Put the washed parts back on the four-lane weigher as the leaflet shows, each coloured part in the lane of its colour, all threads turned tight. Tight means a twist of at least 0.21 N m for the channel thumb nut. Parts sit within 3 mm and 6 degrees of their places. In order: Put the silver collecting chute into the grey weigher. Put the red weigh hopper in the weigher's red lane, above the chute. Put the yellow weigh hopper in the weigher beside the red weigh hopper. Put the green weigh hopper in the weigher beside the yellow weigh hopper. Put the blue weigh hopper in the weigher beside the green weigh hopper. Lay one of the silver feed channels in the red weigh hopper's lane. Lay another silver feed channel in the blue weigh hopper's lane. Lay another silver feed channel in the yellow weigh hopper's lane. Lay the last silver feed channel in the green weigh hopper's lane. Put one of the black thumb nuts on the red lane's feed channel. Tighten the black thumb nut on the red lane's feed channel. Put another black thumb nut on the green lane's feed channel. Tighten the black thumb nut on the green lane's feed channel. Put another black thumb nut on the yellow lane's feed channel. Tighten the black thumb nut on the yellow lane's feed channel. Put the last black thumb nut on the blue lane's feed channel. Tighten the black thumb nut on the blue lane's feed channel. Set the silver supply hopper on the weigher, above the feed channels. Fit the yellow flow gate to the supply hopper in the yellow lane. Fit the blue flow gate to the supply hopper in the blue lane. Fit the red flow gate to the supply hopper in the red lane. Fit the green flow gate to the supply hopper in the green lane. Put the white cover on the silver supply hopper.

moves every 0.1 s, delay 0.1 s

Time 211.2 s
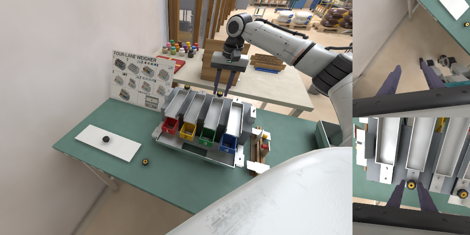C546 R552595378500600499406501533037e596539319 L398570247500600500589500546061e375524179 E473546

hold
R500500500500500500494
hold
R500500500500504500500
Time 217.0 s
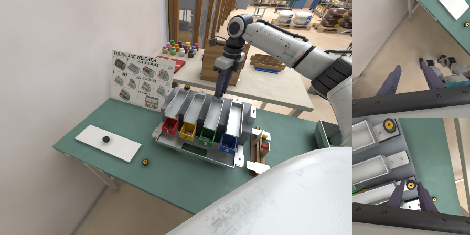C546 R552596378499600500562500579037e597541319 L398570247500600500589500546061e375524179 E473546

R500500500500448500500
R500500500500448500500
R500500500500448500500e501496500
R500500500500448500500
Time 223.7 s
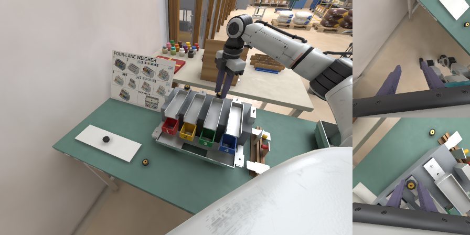C546 R552596378500600500549500413037e597542319 L398570247500600500589500546061e375524179 E473546

R500500500500448500500e501496500
R500500500500448500500
R500500500500448500500
R500500499500448500500
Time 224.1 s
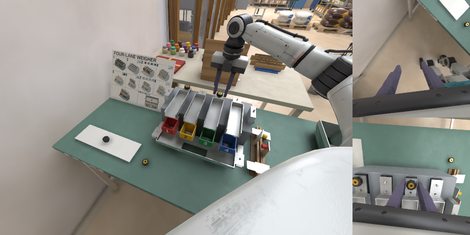C546 R552596378500600500596500473037e597541319 L398570247500600500589500546061e375524179 E473546

R500500500500448500500
R500500500500448500500
R500500500500448500500
R500500500500448499500e500496500
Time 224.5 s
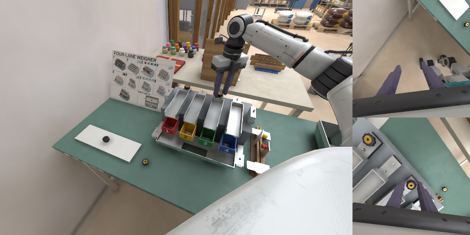C546 R552596378499600500587501549037e597542319 L398570247500600500589500546061e375524179 E473546

R500500500500448499500
R500500500500448500500
R500500500500448500500
R500500500500448500500
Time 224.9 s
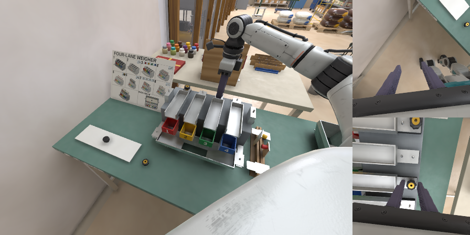C546 R552596378500600500527500596037e597541319 L398570247500600500589500546061e375524179 E473546

R500500500500452500500
R500500500500470500500
R500500500500489500500
hold
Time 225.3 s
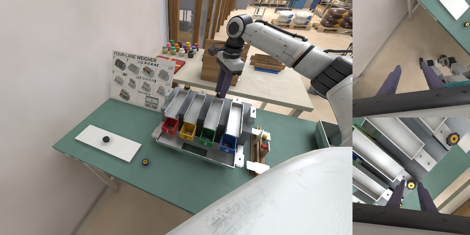C546 R552596378500600500480500598037e597541319 L398570247500600500589500546061e375524179 E473546

hold
R500500500500501500494
hold
R500500500500500500500
R500500500500500500494
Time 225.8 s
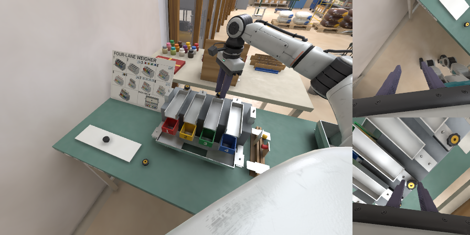C546 R552596378500600500481500598031e597541319 L398570247500600500589500546061e375524179 E473546

hold
hold
R500500500500503500500
R500501500500522500494e501496500
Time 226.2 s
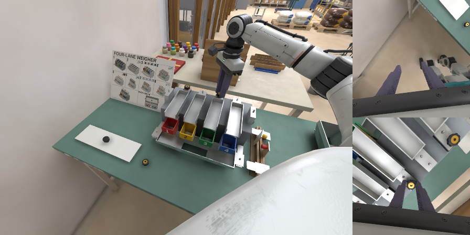C546 R552596378500600500483500598029e597541319 L398570247500600500589500546061e375524179 E473546

R500501500500541500500
R500501500500550500500
R500501500500552500500
R500501500500552500500
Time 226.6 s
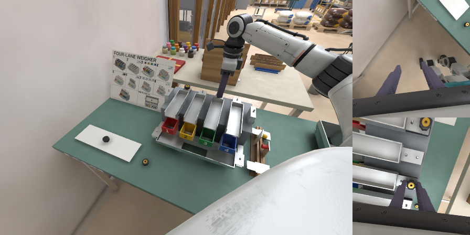C546 R552596378500600500549500587029e597540319 L398570247500600500589500546061e375524179 E473546

R500501500500552500500
R500501500500552500500
R500501500500552500500e501500499
R500501500500552500500
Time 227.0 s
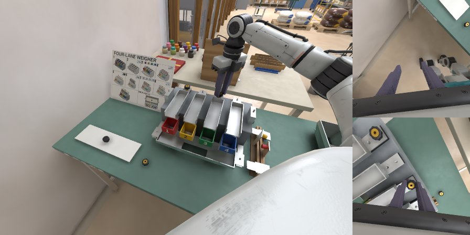C546 R552596378500600500596500527029e597541319 L398570247500600500589500546061e375524179 E473546

R500501500500552500500
R500501500500552500500
R500501500500552500500e500500500
R500501500500552500500
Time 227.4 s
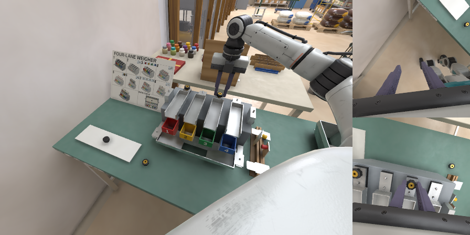C546 R552596378500600500587500451030e597542319 L398570247500600500589500546061e375524179 E473546

R500501500500549500500
R500500500500531500500
R501500501500512500500
hold
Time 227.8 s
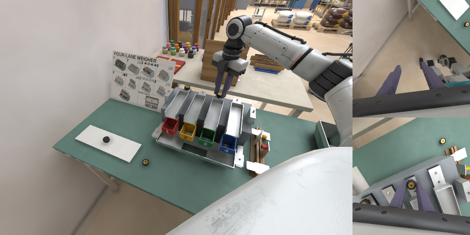C546 R552596378500600500557500418029e597543319 L398571247500600500589500546061e375525179 E473546

hold
R501500501500501500513
hold
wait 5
R500500500
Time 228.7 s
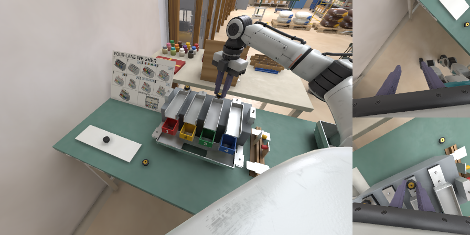C546 R552597378500600500556500417042e596543319 L398571247500600500589500546061e375525179 E473546

hold
hold
hold
R500493500
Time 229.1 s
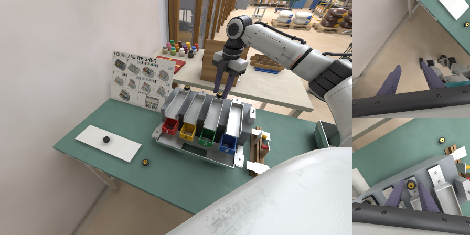C546 R552596378500600500556500417042e596543319 L398571247500600500589500546061e375525179 E473546

R498486499500497500500
R491485494500486500500
R484488488500474500500e498494502
R478491484500463500500e497496502
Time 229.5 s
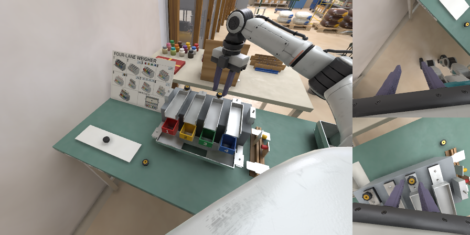C546 R548591375500600500572500430042e596541319 L398570247500600500589500546061e375524179 E473546

R473492481500455500500e495498503
R471493479500452500500e493498504
R471493479500451500500e491499505
R470494479499451500500e489497506
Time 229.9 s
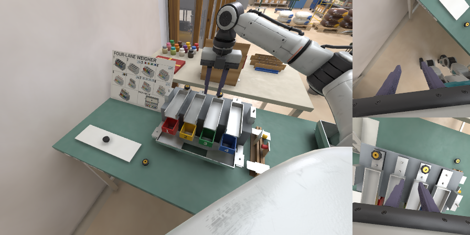C546 R536587366500600501600500494042e593540321 L398570247500600500589500546061e375524179 E473546

R470495479499451500500
R470496478500450500500
R471498478500450500500
R471499479499451500500e486498506
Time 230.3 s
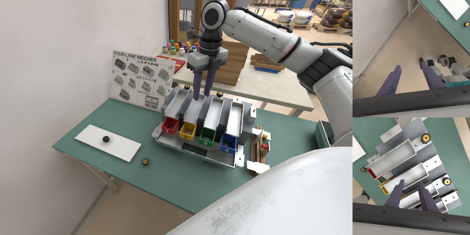C546 R523585357500600501577500564042e587539324 L398570247500600500589500546061e375524179 E473546

R470500479499451500500e484491507
R470500479500451500500e484492506
R471500479500451500500
R471501479500451500500
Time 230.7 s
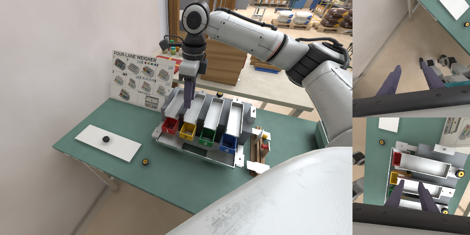C546 R510585348500600500513500599042e579537327 L398570247500600500589500546061e375524179 E473546

R471503479500451500500
R470503479500450500500e479494505 Le500500499
R470502479499450501500e478488504
R471502479499451501500
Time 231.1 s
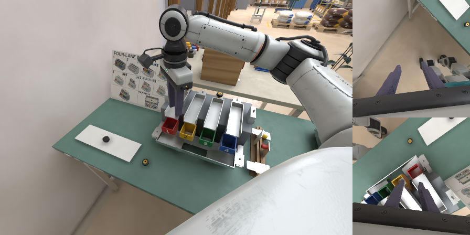C546 R497586338500600500442500581042e570535329 L398570247500600500589500546061e375524179 E473546

R471504479500451500500
R471506479500451500500
R471507479500451500500
R471508479500451501500e473502500
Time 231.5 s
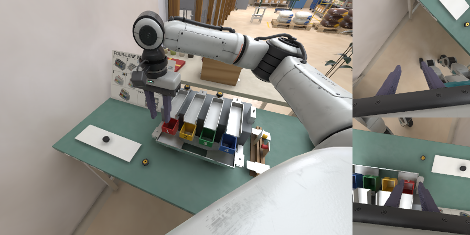C546 R484588329501600500402501520042e557536330 L398570247500600500589500546061e375524179 E473546

R470510479500450501500e473501499
R470515480500450501500
R472523480500453500500
R477537484500462500500
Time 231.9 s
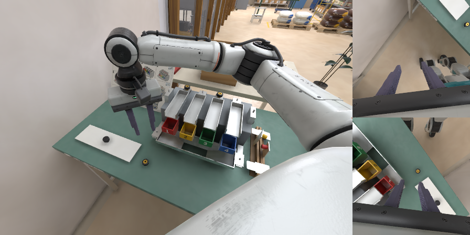C546 R471596320501600500414501449042e545539329 L398570247500600500589500546061e375524179 E473546

R484551489500473501500
R492559494500486501500
R498560498
R500555500
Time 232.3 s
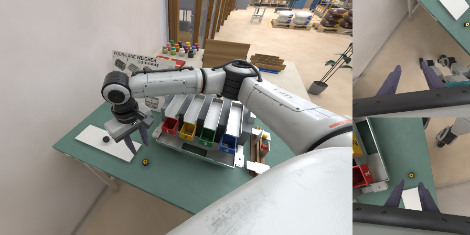C546 R467620317501600500430501429042e541551327 L398570247500600500589500546061e375524179 E473546

R500547500500500501500
R500534500
R500523500
R500512500
